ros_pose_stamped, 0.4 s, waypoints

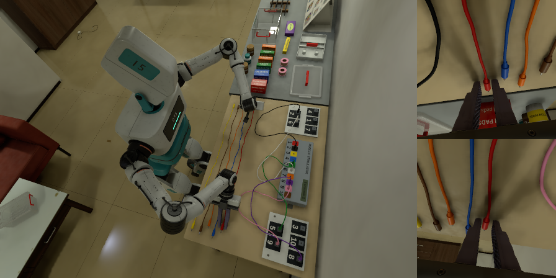R 420 -344 19, -2 -64 -77, 100 -2 0, 20. L 439 381 19, 1 64 -77, -100 2 0, 20. Base. Camera 594 -500 1129, -28 45 -85, 95 28 -17
right_pose: {position: {x: 0.4202, y: -0.3437, z: 0.0188}, orientation: {x: 0.671, y: 0.659, z: -0.244, w: 0.236}}
right_gripper: {position: 0.0195}
left_pose: {position: {x: 0.4388, y: 0.3812, z: 0.0191}, orientation: {x: -0.658, y: 0.671, z: 0.240, w: 0.244}}
left_gripper: {position: 0.0195}
base: {forward: 0.0000, left: 0.0000, turn_left: 0.000}

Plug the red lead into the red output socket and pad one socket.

right_pose: {position: {x: 0.4204, y: -0.3438, z: 0.0149}, orientation: {x: 0.672, y: 0.658, z: -0.243, w: 0.238}}
right_gripper: {position: 0.0004}
left_pose: {position: {x: 0.4387, y: 0.3812, z: 0.0150}, orientation: {x: -0.655, y: 0.673, z: 0.239, w: 0.246}}
left_gripper: {position: 0.0000}
